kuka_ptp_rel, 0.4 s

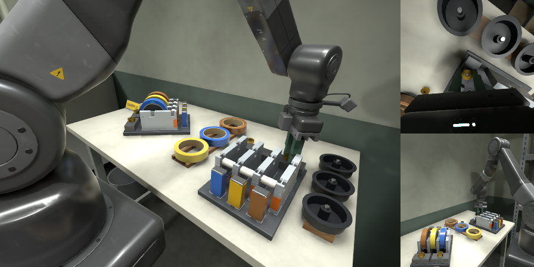R joints 25 48 87 0 45 37, 491 -273 57, 0 0 -100, -88 -47 0, 25. Torso joints 463. Base. Camera 21 -290 331, 75 47 -46, 54 -84 1

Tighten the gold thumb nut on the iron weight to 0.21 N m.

PTP_REL {A1 -0.16, A2 0.04, A3 0.07, A4 -0.52, A5 -0.02, A6 45.45}
GRIP(0.0)
